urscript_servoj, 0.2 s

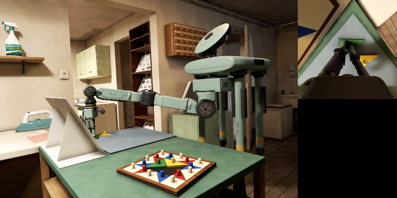R joints 55 101 -87 43 -85 100 -147, 800 -372 37, 0 0 -100, -70 -72 0, 9. Torso joints 580. Base. Camera 1194 773 294, -58 -81 -6, -81 58 -5
servoj([0.9549, 1.7596, -1.5204, 0.7480, -1.4811, 1.7406, -2.5650])
rq_move(236)
set_torso([0.580])
set_base([0.000, 0.000, 0.0000])

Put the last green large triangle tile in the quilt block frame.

servoj([0.9378, 1.7842, -1.5146, 0.7135, -1.4747, 1.7655, -2.5796])
rq_move(255)
